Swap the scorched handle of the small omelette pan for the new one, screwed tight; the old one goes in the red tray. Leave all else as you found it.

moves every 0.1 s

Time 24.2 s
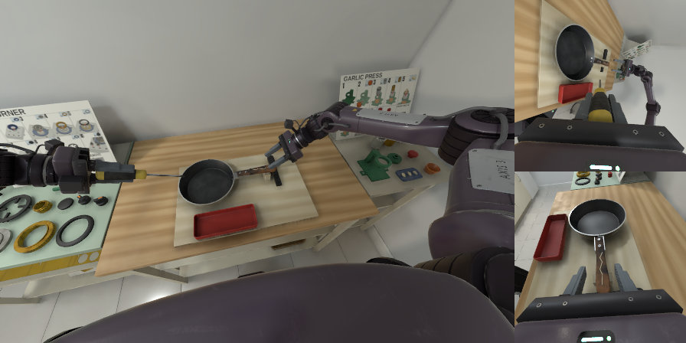C553 R514628360425565485480500598052e604551308 L423590317579552532548415520029e374549216

L522505502502499492500e502537504
L530503503503502492500e504539511
L536504504503504491500e507539513
L538500505503505491500e507533518
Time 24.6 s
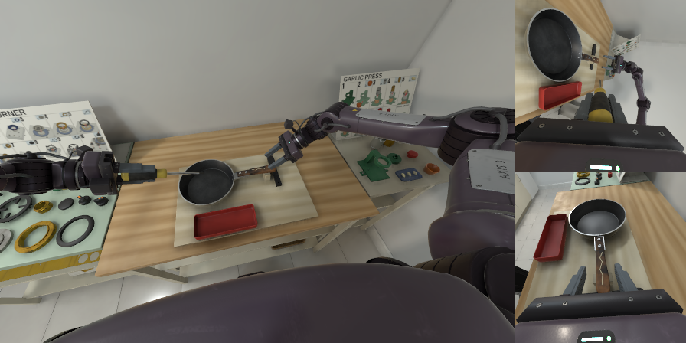C553 R514629360425565485480500598052e604551308 L435593320586540532537408516029e376567219

L536497504502505493500e507527519
L532496503502505495500
L525496501502504496500
L517496500501503497500
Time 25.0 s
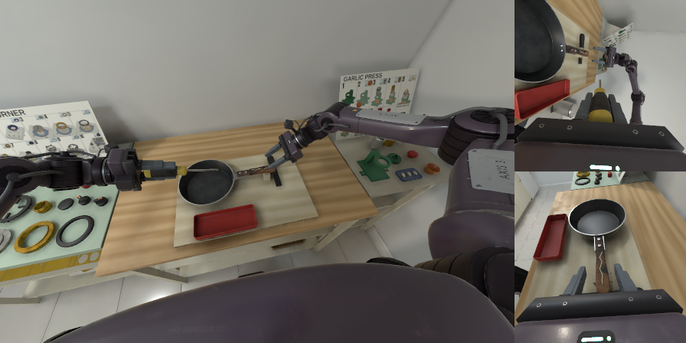C553 R514629360425565485480500598052e604551308 L449592322591531526529405510029e378576226

L509498499500501498500
hold
hold
hold
hold
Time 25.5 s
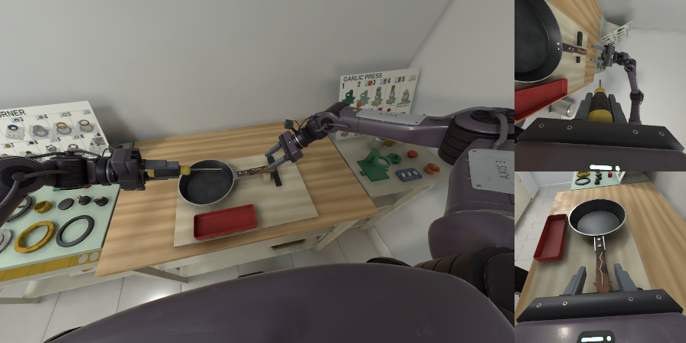C553 R514629360425565485480500598052e604551308 L451592322592530526528405510029e379577227

L509500503501503504500
L519502508502505509500
L527503514502506513500
L532505516502508515500e511499553
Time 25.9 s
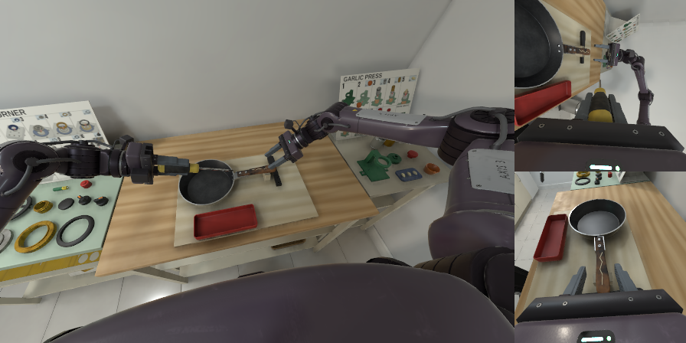C553 R514629360425565485480500598052e604551308 L458593326589540521540408506029e381579238

L534504516502509517500e512489556
L533504516502508517500e514481554
L530503515503508517500e516476551
L527503513503508517500e518471548
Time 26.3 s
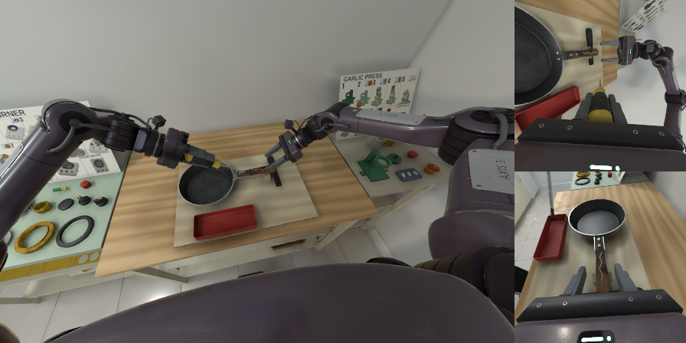C553 R514629360425565485480500598052e604551308 L472596333578561510562422497029e386572261

L523503512503508517500e519466543
L520502511503508516500e521463539
L518502510502508516500e525462536
L516502509502508517500e529461534
